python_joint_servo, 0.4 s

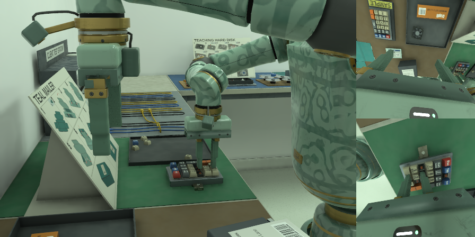R joints 81 14 -87 108 109 -116 35, 394 1 46, 1 0 -100, 99 11 1, 25. L joints 118 49 -97 70 142 -124 65, 575 385 257, 0 0 -100, 0 -100 0, 110. Torso joints 269. Base. Camera 495 866 408, -3 -96 -27, -100 3 0
right.servo_j([1.405, 0.245, -1.511, 1.887, 1.900, -2.017, 0.603])
right.gripper.move(0.025)
left.servo_j([2.067, 0.862, -1.698, 1.230, 2.484, -2.170, 1.127])
left.gripper.move(0.110)
torso.move(0.269)
base.move(0.000, 0.000, 0.000)

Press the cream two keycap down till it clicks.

right.servo_j([1.417, 0.245, -1.509, 1.890, 1.913, -2.019, 0.607])
right.gripper.move(0.021)
